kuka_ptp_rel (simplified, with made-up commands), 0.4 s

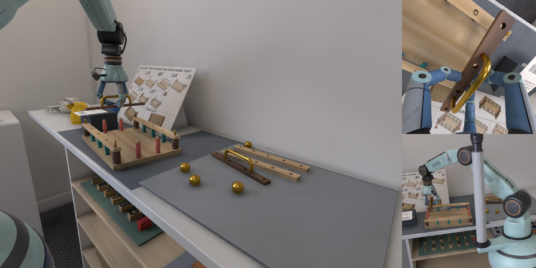R joints -46 43 70 -6 61 -35, 416 449 121, 0 1 -100, 10 99 1, 22, tips 0 -23 133, 13 11 131, -14 11 131. Torso joints 280. Base. Camera 33 -362 284, 69 66 -30, 70 -71 3

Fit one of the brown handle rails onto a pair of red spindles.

PTP_REL {A1 -1.90, A2 5.05, A3 -5.14, A4 -0.08, A5 -0.04, A6 2.23}
GRIP(7.4)
SET_thumb({thumb_x 0.0, thumb_y -1.0, thumb_z 0.7})
SET_middle({middle_x -0.8, middle_y 0.8, middle_z 1.1})
